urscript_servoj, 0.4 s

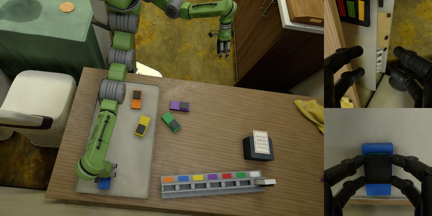R joints 72 45 34 28 51 -135 -45, 260 -765 55, 0 0 -100, 92 39 0, 35, tips 18 -26 146, 18 25 146, -18 25 146, -18 -26 146. L joints -1 -26 90 57 59 -120 -20, 547 113 80, 37 -31 -88, -31 85 -43, 42, tips 19 29 147, 18 -29 147, -18 -28 147, -18 29 147. Torso joints 607. Base. Camera 440 -746 981, -7 38 -92, 90 42 10
servoj([1.2651, 0.7862, 0.5850, 0.4889, 0.8834, -2.3614, -0.7846]) # right
rq_move(184) # right
set_thumb([0.018, -0.026, 0.146]) # right
set_index([0.018, 0.025, 0.146]) # right
set_middle([-0.018, 0.025, 0.146]) # right
set_ring([-0.018, -0.026, 0.146]) # right
servoj([-0.0128, -0.4610, 1.5657, 0.9946, 1.0227, -2.0877, -0.3445]) # left
rq_move(170) # left
set_thumb([0.019, 0.029, 0.147]) # left
set_index([0.018, -0.029, 0.147]) # left
set_middle([-0.018, -0.028, 0.147]) # left
set_ring([-0.018, 0.029, 0.147]) # left
set_torso([0.607])
set_base([0.000, 0.000, 0.0000])

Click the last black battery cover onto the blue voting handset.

servoj([1.2655, 0.7834, 0.5416, 0.5056, 0.8509, -2.3135, -0.8245]) # right
rq_move(214) # right
set_thumb([0.018, -0.019, 0.144]) # right
set_index([0.018, 0.014, 0.142]) # right
set_middle([-0.018, 0.013, 0.143]) # right
set_ring([-0.018, -0.013, 0.143]) # right
rq_move(169) # left
set_middle([-0.018, -0.029, 0.147]) # left
set_base([0.000, 0.000, 0.0002])
